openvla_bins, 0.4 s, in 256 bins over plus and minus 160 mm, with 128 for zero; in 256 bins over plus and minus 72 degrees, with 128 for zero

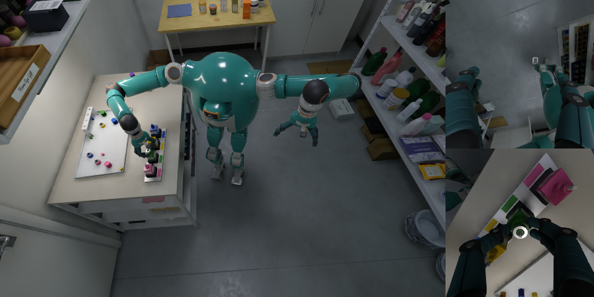R -389 14 1091, 6 53 85, -65 66 -37, 28, tips 0 -24 144, 12 20 145, -12 24 147. L 283 -44 808, 5 52 85, -96 -22 19, 126, tips 0 75 145, 12 -74 147, -12 -74 147. Base. Camera 1874, -5 -52 -85

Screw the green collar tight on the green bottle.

128 128 128 127 116 108 68 128 127 129 128 132 129 128 129 128 128 128 128 128 128 128 255 128 128 128 128 128 128 128 128 128 128 128 128
